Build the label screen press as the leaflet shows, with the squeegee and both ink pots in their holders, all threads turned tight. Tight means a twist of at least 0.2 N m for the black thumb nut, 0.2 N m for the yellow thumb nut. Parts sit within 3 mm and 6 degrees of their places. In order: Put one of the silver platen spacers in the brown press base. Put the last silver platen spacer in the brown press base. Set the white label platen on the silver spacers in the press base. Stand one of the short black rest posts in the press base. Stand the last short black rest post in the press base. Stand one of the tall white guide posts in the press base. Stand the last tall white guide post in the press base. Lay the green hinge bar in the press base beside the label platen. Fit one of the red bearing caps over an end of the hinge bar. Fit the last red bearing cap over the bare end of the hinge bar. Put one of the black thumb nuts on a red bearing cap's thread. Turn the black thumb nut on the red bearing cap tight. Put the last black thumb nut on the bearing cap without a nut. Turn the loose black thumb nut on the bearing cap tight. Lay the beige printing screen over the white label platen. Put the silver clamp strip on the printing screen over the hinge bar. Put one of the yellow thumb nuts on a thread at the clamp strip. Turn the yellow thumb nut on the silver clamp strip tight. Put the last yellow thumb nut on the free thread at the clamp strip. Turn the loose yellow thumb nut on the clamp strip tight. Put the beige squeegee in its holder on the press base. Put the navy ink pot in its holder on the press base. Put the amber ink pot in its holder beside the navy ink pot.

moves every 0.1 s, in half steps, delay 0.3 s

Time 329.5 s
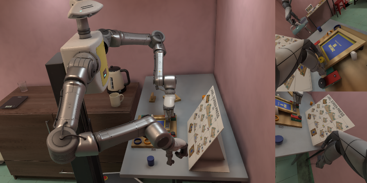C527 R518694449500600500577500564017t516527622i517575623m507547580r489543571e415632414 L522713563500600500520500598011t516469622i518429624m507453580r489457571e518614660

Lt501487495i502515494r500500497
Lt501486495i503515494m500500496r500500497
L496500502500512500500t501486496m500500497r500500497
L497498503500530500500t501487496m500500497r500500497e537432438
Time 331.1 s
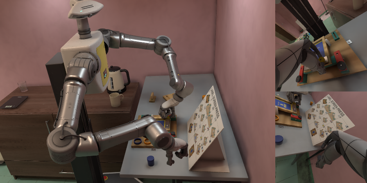C527 R518694449500600500577500564017t516527622i517575623m507547580r489543571e415632414 L522714563499600499600501495009t517467622i519432623m507452568r489454560e525616629

L497498500501602498500t501486496
L496498502501602498500t501486496e497482446
L497498503500586497500t501486495
L499500502500548497500t501486495
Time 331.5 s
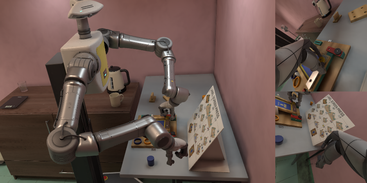C527 R518694449500600500577500564017t516527622i517575623m507547580r489543571e415632414 L522714562499600500569500427009t517466622i519431623m507451567r489453560e525615613

Lt501486495
L499498502t501486496
Lt501486496
L499498502501498498500t501491497i501508497
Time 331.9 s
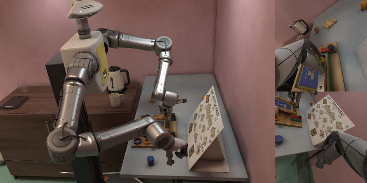C527 R518694449500600500577500564017t516527622i517575623m507547580r489543571e415632414 L521714562499600500526500403009t517466622i519431623m507451567r489453560e525612606

L499496502500494500500t500499500i500502500
L499494502498476499500t500501500i500499500
L499492502498442499500e502508514
L499492502500414500500t500501499i500500499e502510530
